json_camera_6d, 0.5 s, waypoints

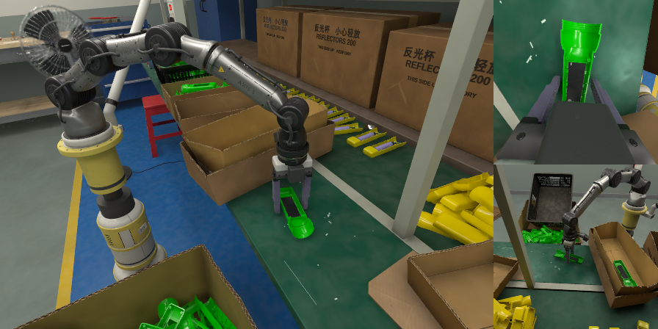R 108 101 691, 6 84 54, -99 13 -9, 58. Camera 481, -6 -84 -54
{"arm": {"position": [0.108, 0.101, 0.691], "rotation": [0.149, 0.523, -0.839, -0.987, 0.133, -0.092], "gripper": 0.058}}

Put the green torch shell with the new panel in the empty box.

{"arm": {"position": [0.108, 0.101, 0.691], "rotation": [0.149, 0.522, -0.840, -0.987, 0.134, -0.092], "gripper": 0.037}}
